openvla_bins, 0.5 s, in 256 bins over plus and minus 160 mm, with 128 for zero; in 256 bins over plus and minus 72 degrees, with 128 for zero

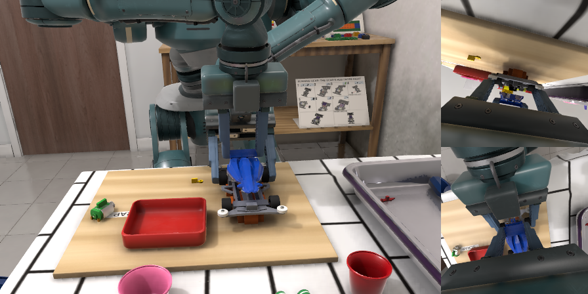R 33 1 549, 2 87 49, 100 -5 4, 39. L 35 40 565, 4 85 -52, 100 -3 2, 74. Base. Camera 283, -3 -93 -37

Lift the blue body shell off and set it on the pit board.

84 114 120 128 128 128 77 128 128 128 128 128 128 153 128 128 128
